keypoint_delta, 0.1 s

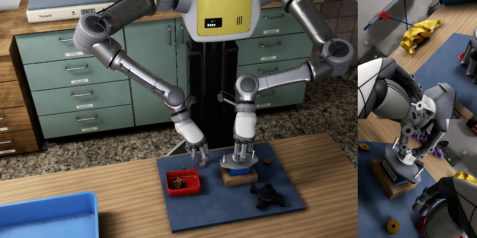R 31 985 1107, 0 100 1, 60 1 -80, 53, tips 13 16 134, 26 85 136, 6 85 135, -11 43 71. L 175 943 1067, 0 100 0, 8 0 100, 15, tips 16 -34 133, 26 -65 135, 8 -66 135, -11 -47 60. Base. Camera 1061, -2 59 80, 100 3 0

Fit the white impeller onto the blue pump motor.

R518506521504500506497499490t500500500i500500500m500500500r500500500 L501503500499500485501500514t502478493i499510497m499511495r500500500
